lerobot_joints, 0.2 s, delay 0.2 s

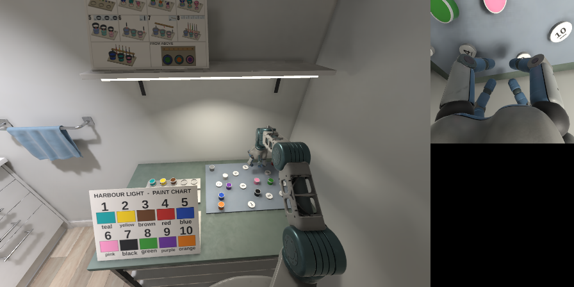R joints 37 -38 51 64 5 50 -37, 758 -114 883, 25 -5 -97, 81 56 18, 47, tips 0 -33 157, 33 0 158, 0 33 158, -33 0 157. Torso joints 577. Base. Camera 27 161 1565, 81 -1 -59, -2 -100 0
{"j1.pos": 37.5, "j2.pos": -38.4, "j3.pos": 51.3, "j4.pos": 64.0, "j5.pos": 5.1, "j6.pos": 50.2, "j7.pos": -37.4, "grip.pos": 29, "thumb_x.pos": 0.0, "thumb_y.pos": -33.2, "thumb_z.pos": 157.4, "index_x.pos": 32.8, "index_y.pos": 0.0, "index_z.pos": 157.6, "middle_x.pos": 0.0, "middle_y.pos": 33.0, "middle_z.pos": 157.6, "ring_x.pos": -33.1, "ring_y.pos": 0.0, "ring_z.pos": 157.3, "t1.pos": 577.5, "forward.pos": 0.0, "left.pos": 0.0, "turn_left.pos": 0.0}

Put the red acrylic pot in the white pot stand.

{"j1.pos": 36.1, "j2.pos": -25.2, "j3.pos": 59.2, "j4.pos": 50.6, "j5.pos": 1.4, "j6.pos": 53.3, "j7.pos": -43.8, "grip.pos": 30, "thumb_x.pos": 0.0, "thumb_y.pos": -34.1, "thumb_z.pos": 157.4, "index_x.pos": 33.2, "index_y.pos": 0.0, "index_z.pos": 157.6, "middle_x.pos": 0.0, "middle_y.pos": 33.1, "middle_z.pos": 157.5, "ring_x.pos": -33.2, "ring_y.pos": 0.0, "ring_z.pos": 157.2, "t1.pos": 577.5, "forward.pos": 0.0, "left.pos": 0.0, "turn_left.pos": 0.0}
